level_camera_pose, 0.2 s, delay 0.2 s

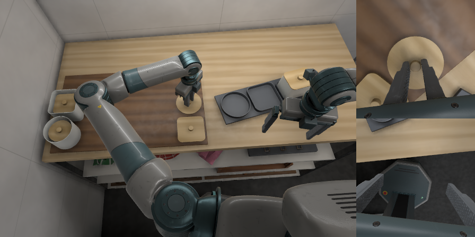R 327 698 282, 0 100 0, 98 0 -18, 128. L 17 891 515, 0 100 0, 57 0 82, 24. Base. Camera 922, -3 90 43, 100 4 0
R582674321500600500598500482128 L504723379500600500557500582024 B500500500

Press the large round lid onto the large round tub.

L504721379500600500557500582000
